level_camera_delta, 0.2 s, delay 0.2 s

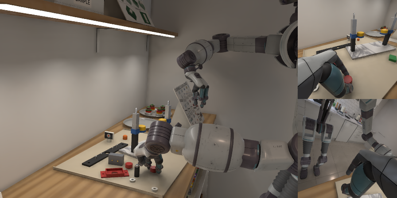R 281 296 1469, 0 100 0, 45 0 -89, 17, tips 22 32 153, 23 84 154, 9 54 92. L 42 476 1035, 31 87 37, 77 -1 -63, 13, tips 22 -35 153, 23 -81 155, 9 -55 86. Base. Camera 1327, 1 19 98, 100 -5 0

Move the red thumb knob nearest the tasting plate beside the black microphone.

R500500500500500500499t500500500i500501500m500500500 L500504500500500500502t500501500i500499500m500500500 B500500500
